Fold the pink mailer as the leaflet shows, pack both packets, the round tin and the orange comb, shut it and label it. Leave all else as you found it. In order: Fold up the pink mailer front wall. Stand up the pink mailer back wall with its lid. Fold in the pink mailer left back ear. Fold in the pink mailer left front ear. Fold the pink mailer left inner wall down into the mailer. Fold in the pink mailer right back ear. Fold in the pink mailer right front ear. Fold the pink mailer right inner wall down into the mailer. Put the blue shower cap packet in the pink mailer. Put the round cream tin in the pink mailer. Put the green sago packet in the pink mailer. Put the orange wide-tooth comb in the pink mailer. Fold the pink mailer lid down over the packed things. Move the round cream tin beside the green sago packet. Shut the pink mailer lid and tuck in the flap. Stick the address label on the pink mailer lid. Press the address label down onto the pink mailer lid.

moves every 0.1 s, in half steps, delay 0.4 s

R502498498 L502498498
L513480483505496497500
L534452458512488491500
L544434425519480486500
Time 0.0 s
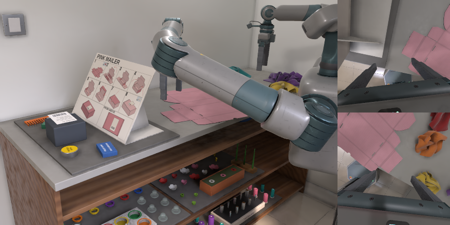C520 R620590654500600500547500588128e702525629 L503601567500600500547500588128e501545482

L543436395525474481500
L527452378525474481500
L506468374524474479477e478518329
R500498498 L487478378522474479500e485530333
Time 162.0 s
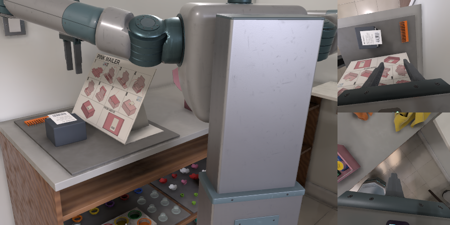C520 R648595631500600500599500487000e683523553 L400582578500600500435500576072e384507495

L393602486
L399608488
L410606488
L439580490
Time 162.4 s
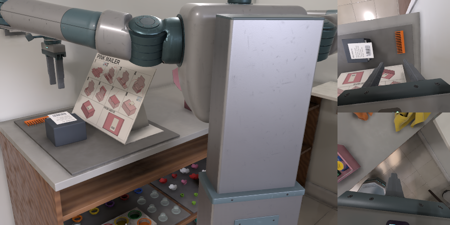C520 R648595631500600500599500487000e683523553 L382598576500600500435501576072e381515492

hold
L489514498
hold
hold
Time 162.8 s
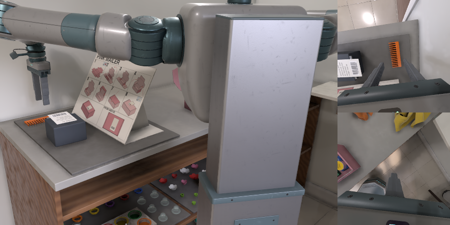C520 R648595631500600500599500487000e683523553 L366615575500600499435501576072e381523494

hold
L502528500
L502558500500502500500
L502584498
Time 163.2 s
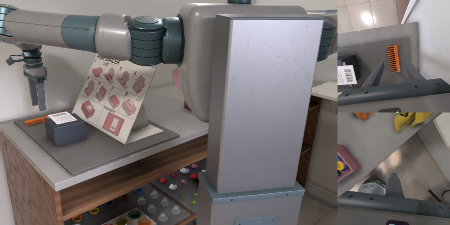C520 R648595631500600500599500487000e683523553 L363619574500600500435500576072e381525494

L502586498
L502564498
hold
hold
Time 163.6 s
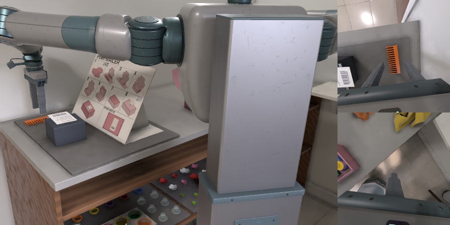C520 R648595631500600500599500487000e683523553 L363624575500600500435500576072e381527495

L502500498
hold
L502498498500500500497
L502498498500500500496
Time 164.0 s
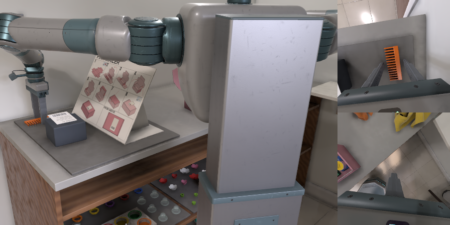C520 R648595631501600500599500487000e683523553 L363634575500600500435500576072e382532498

L502498498500500500497
hold
L500498498500500500497
hold
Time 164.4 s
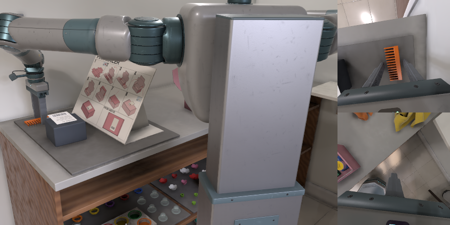C520 R648595631500600500599500487000e683523553 L363634574500600500435500576068e382532498

L500498498500500500497
hold
L502498498500500500497
hold
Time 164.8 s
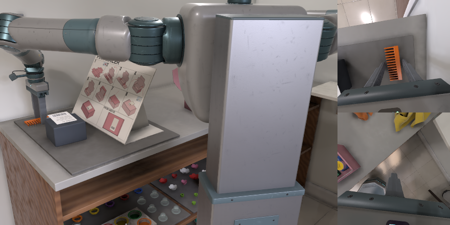C520 R648595631500600500599500487000e683523553 L363634574500600500435500576063e382532498

L502498498500500500497
hold
L502498498500500500497
hold
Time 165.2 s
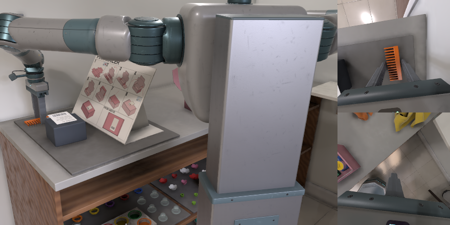C520 R648595631500600500599500487000e683523553 L363634574500600500435500576057e382532498

L502498498500500500497
hold
L502498498500500500497
hold
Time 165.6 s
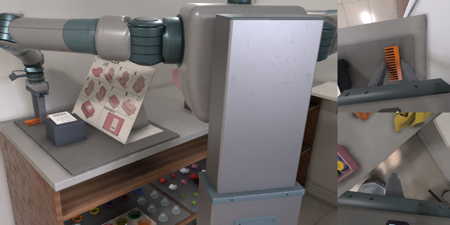C520 R648595631500600500599500487000e683523553 L363634574500600500435500576051e382532498

L500488498
L500472500
L500456500
L502446500
L502452498
L502468498
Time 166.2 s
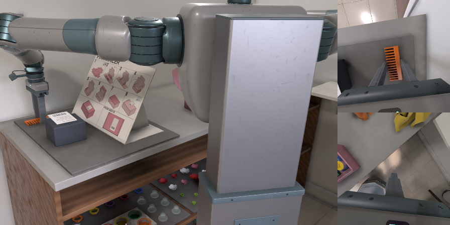C520 R648595631500600500599500487000e683523553 L363634574500600500435500576048e382532498

hold
hold
hold
hold
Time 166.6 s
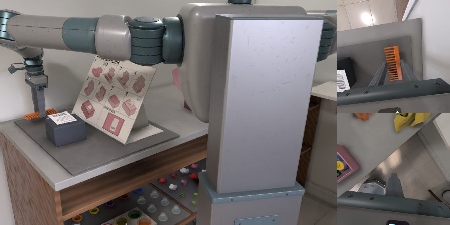C520 R648595631500600500599500487000e683523553 L363626575500600500435500576048e381529496

hold
hold
L504498499
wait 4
L520456498500516500500
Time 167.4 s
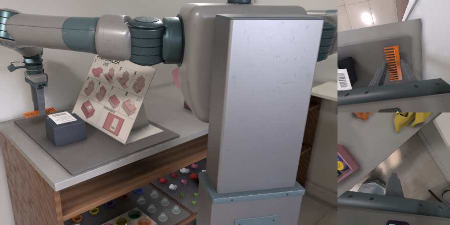C520 R648595631500600500599500487000e683523553 L363625575500600500435500576048e381529496

L540414498500530500500
L564380501502544500500
L576372500500548500500e498454480
L586376500500550500500e501452485
L592380501500550500500
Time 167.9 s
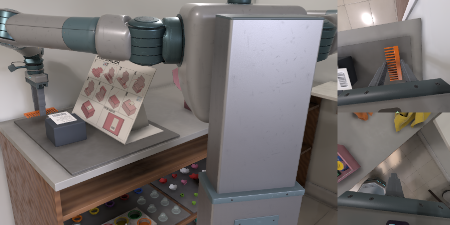C520 R648595631501600500599500487000e683523553 L364625575500600499436500577048e381528496

L597386502498548498500
L601390503498548498500
L607394504498548498500
L612398507500550500500
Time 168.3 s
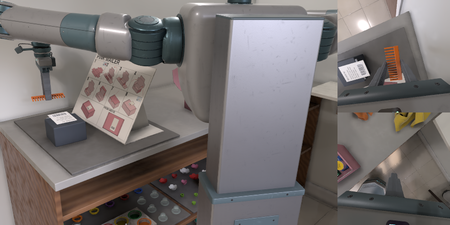C520 R648595631500600500599500487000e683523553 L375606575500600501457499590048e380521491

L616404506500550500500
L620408507500550498500e520454539
L624416509500550498500e526448548
L627420510500548498500
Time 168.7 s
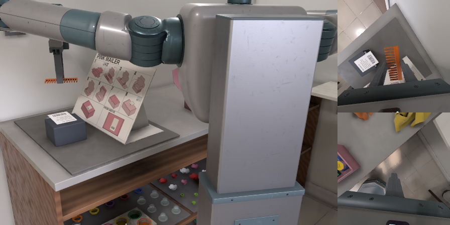C520 R648595631500600500599500487000e683523553 L391588576500600500483500599048e381515491

L631428511500548500500
L633436513500548500500
L638444514500550500500
L640454516500550498500e551456577
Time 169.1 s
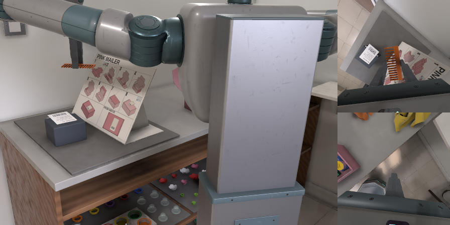C520 R648595631500600500599500487000e683523553 L410573577500600500511500599048e384508496

L643462519498550498500e558454582
L643470521500548498500e565458586
L644482523500548498500e570466590
L644492525500548498500e575474593
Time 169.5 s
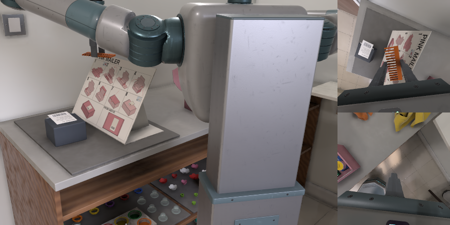C520 R648595631500600500599500487000e683523553 L431562580499600501537500593048e389501505

L645502529500550498500e581482595
L643510529500548500500e586490596
L642520532500538500500e592496595
L640528534502526498500e595502594
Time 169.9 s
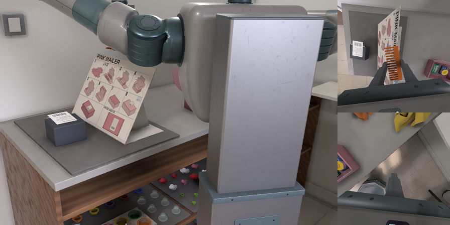C520 R648595631500600500599500487000e683523553 L454557583499600500561500579048e399494518

L636536537502514498500e599510592
L633544540e602514587
L629552542e607520584
L626558545e611526581
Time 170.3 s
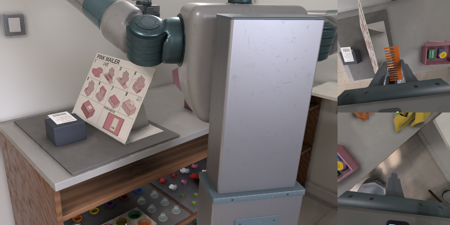C520 R648595631500600500599500487000e683523553 L477559588499600500580501561048e412491533

L622562548e612536577
L619566549e615542572
L615570551e616548566
L612574554
